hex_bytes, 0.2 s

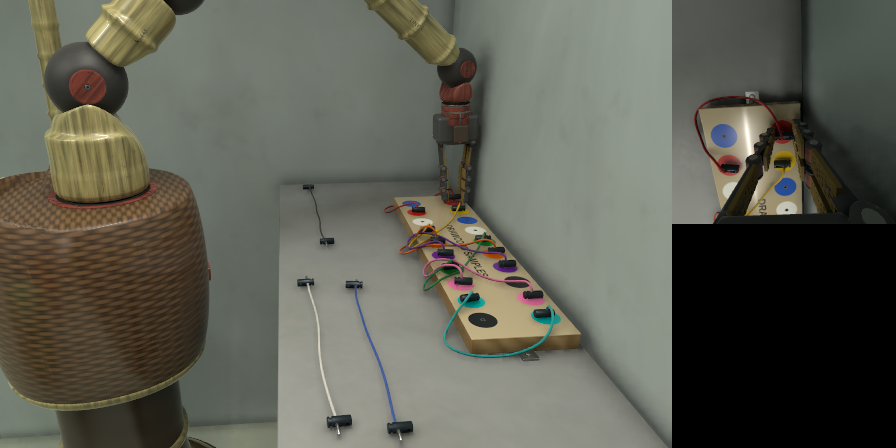R 269 425 1246, 5 100 0, 100 -5 8, 27. Base. Camera 475, 0 37 93, 100 0 0

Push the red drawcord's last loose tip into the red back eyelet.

80C8117EC8038107E6B7A800800800
